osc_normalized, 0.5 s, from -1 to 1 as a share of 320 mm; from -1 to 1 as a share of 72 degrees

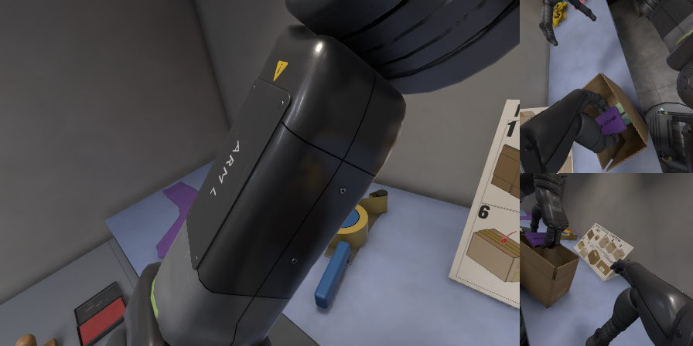R 385 -402 1038, 0 42 -91, 61 72 33, 96, tips 14 -27 114, 21 121 114, 4 121 116, -13 122 112, -28 116 93. L 268 -150 1021, -20 28 -94, -54 77 34, 44, tips 16 -18 124, 23 -77 126, 6 -77 125, -10 -43 56, -22 -42 51. Base. Head 64 24. Camera 156 79 1236, 29 82 -49, 88 -43 -21

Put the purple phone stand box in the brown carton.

[0.000, 0.001, 0.000, 0.000, 0.000, 0.000, -1.00, 0.000, 0.000, 0.000, 0.000, 0.000, 0.000, 0.000, 0.000, 0.000, 0.000, 0.000, 0.000, 0.000, 0.000, 0.000, 0.002, -0.001, -0.336, 0.002, -0.001, -0.003, 0.40, -0.002, -0.003, -0.003, 0.001, 0.005, -0.002, -0.003, 0.003, 0.000, 0.000, 0.000, 0.000, 0.000, 0.000, 0.000, 0.000, 0.000, 0.000, 0.000, 0.000]
